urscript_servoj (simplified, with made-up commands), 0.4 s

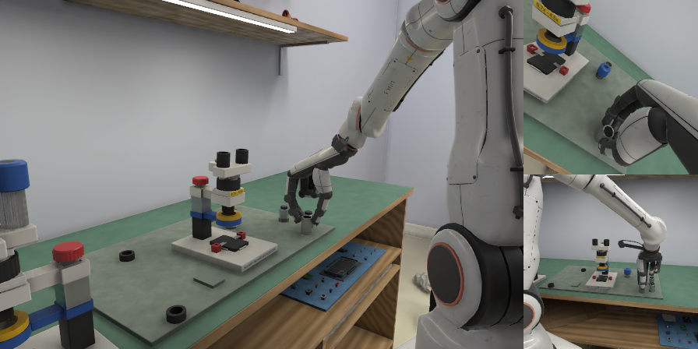R joints 30 6 117 33 48 -94, 561 -157 56, 0 0 -100, 94 34 0, 23, tips 21 43 176, 33 88 178, 9 87 178, -14 57 94, -30 55 85. Torso joints 328. Base. Camera -117 462 359, 80 -56 -21, -57 -82 1
servoj([0.5305, 0.1065, 2.0347, 0.5689, 0.8383, -1.6333])
rq_move(213)
set_thumb([0.021, 0.043, 0.176])
set_index([0.033, 0.088, 0.178])
set_middle([0.009, 0.087, 0.178])
set_ring([-0.014, 0.057, 0.094])
set_little([-0.030, 0.055, 0.085])
set_torso([0.328])
set_base([0.000, 0.000, 0.0000])

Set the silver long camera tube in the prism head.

servoj([0.5304, 0.0843, 2.0165, 0.5285, 0.8720, -1.6012])
rq_move(244)
set_thumb([0.022, 0.051, 0.175])
set_index([0.033, 0.085, 0.177])
set_middle([0.009, 0.083, 0.176])
set_ring([-0.014, 0.057, 0.090])
set_little([-0.029, 0.056, 0.081])
